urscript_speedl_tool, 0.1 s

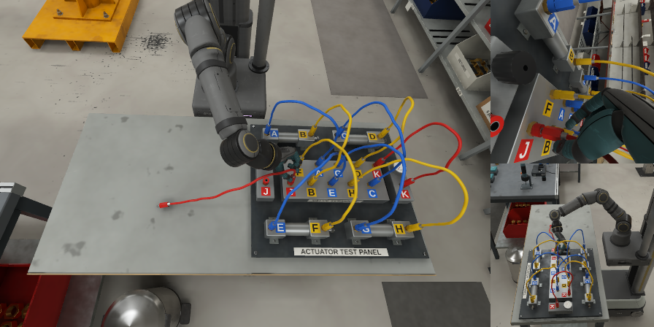R 159 558 250, 48 79 -39, 63 0 78, 11, tips 13 23 105, 13 56 105, 5 36 62. Base. Camera 1482, 5 89 44, 100 -5 0

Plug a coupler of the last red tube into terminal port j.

speedl(in_tool([0.000, 0.000, 0.000, 0.00, 0.00, 0.00]), a=5)
rq_move(218)
set_thumb([-0.001, 0.018, 0.002])
set_index([0.000, 0.000, 0.000])
set_middle([0.000, 0.000, 0.000])
set_base([0.000, 0.000, 0.00])
